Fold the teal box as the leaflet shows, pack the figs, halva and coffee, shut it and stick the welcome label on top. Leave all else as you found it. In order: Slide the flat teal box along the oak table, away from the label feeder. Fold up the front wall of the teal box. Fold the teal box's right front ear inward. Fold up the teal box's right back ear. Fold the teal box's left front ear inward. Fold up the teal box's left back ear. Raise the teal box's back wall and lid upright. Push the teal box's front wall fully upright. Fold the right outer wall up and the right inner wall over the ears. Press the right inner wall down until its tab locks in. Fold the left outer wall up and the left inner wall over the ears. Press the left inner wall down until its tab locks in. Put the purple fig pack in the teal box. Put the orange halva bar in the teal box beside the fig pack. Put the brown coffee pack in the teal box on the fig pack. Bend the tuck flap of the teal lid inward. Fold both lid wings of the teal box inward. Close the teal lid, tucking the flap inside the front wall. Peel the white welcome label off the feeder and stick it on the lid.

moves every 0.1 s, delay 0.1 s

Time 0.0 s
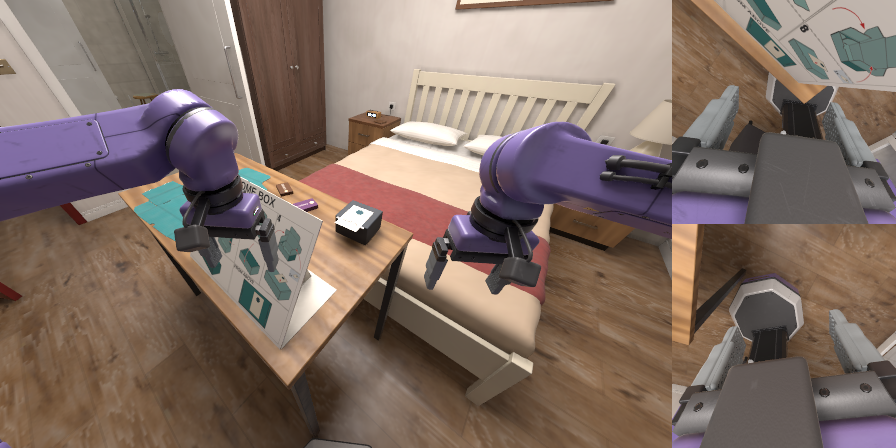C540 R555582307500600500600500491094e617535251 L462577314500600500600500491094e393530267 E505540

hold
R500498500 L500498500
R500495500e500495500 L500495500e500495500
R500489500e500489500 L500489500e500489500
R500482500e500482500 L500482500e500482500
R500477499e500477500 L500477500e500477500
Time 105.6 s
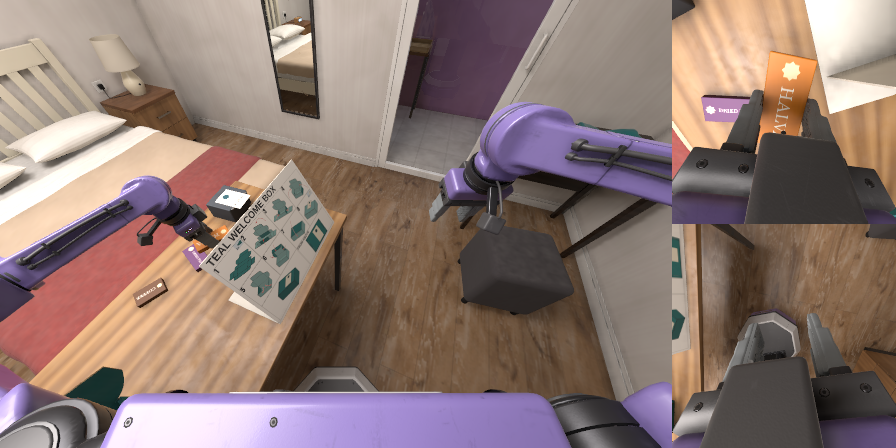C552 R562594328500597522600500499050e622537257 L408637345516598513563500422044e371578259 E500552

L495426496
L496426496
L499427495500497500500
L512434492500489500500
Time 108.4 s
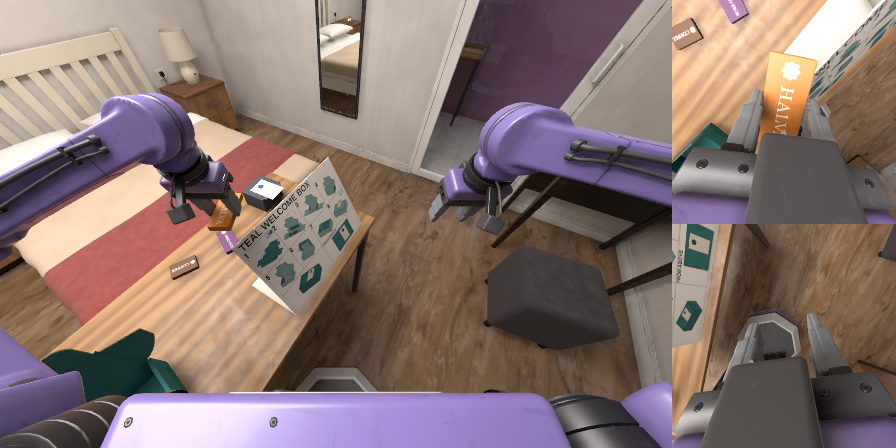C552 R561594328500597522600500499050e623537255 L441593331500598521600500500044e378561273 E500552

L499499500 B500500565
B500500569
R499500500 L499499499 B500500573
B500500576
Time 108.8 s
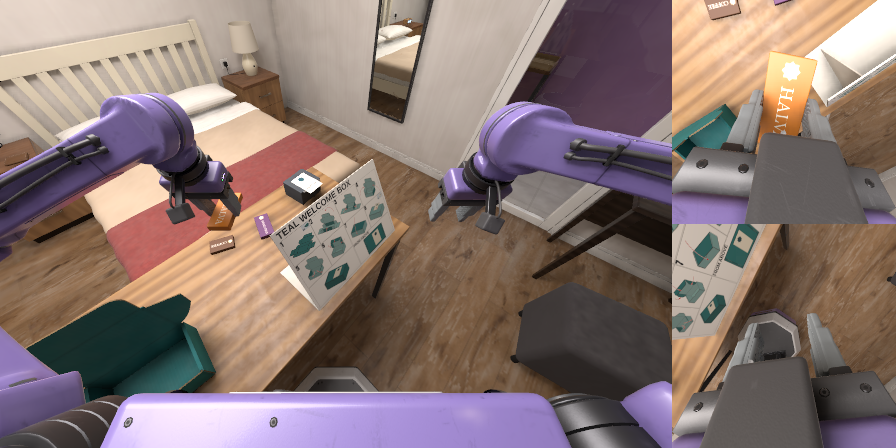C552 R561594328500597522600500499050e623537254 L441593331500598521600500500044e378561274 E500552

B500500580
B500500582
B500500584
B500500584
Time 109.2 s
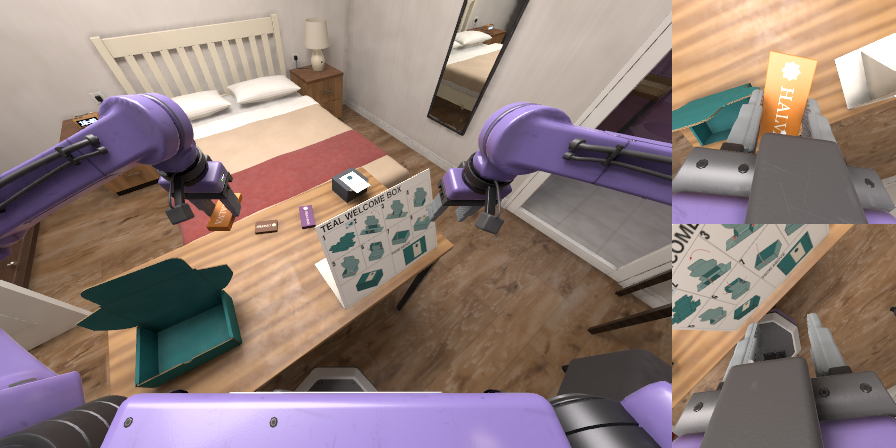C552 R561594328500597522600500499050e623537254 L441592331500598521600500500044e379561274 E500552

B500500585
B500500584
B500500584
B500500582
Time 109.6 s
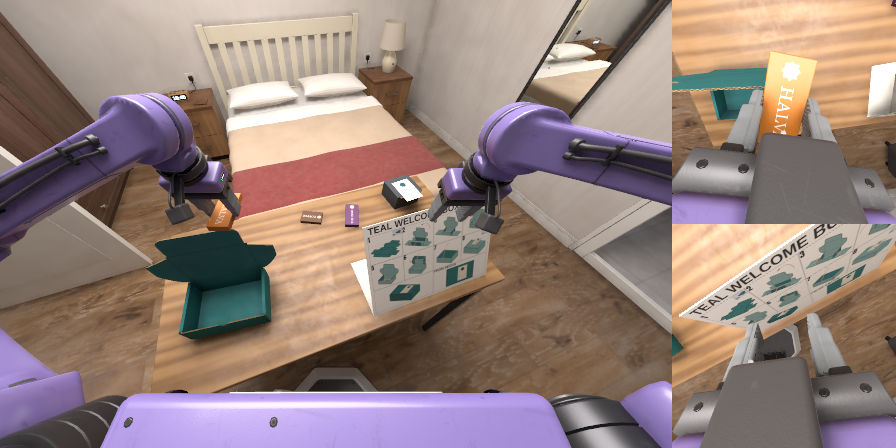C552 R561594328500597522600500499050e623537254 L441592331500598521600500500044e379561274 E500552

B500500580
B500500576
B500500573
B500500569
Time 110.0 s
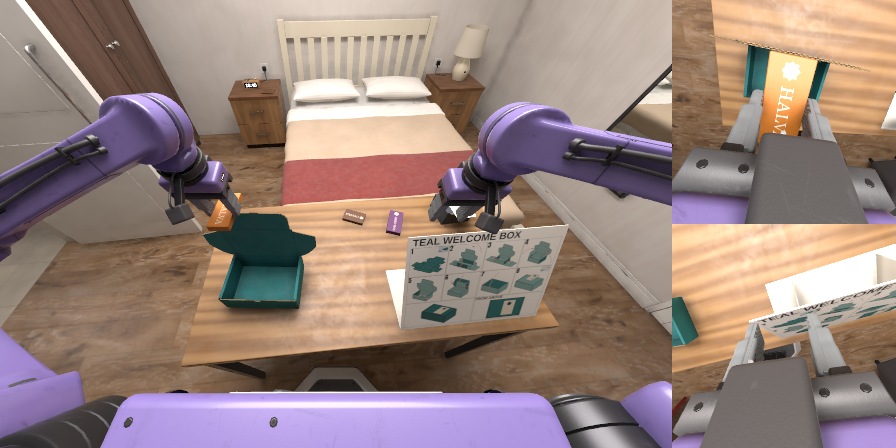C552 R561594328500597522600500499050e623537254 L441592331500598521600500500044e379561274 E500552

B500500564
B500500559
B500500554
R501500499 L501500500 B500500548
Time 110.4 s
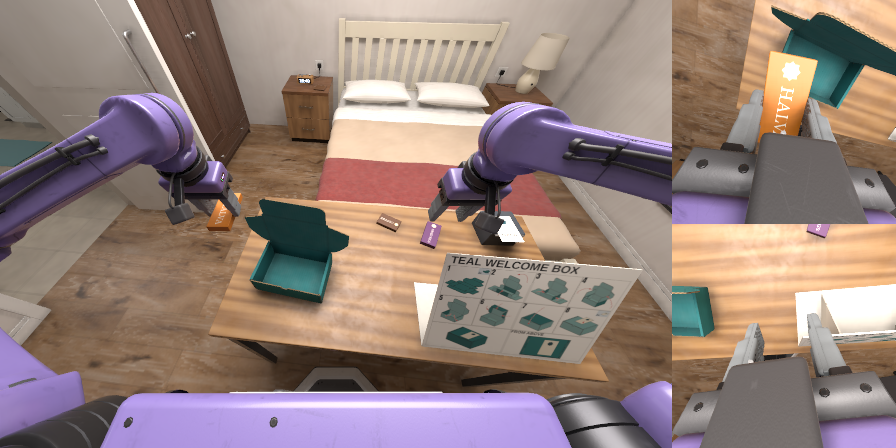C552 R561594328500597522600500499050e623537255 L441592331500598521600500500044e378561273 E500552

B500500541
B499500534
L501499500 B499500528
L501499500 B500500521
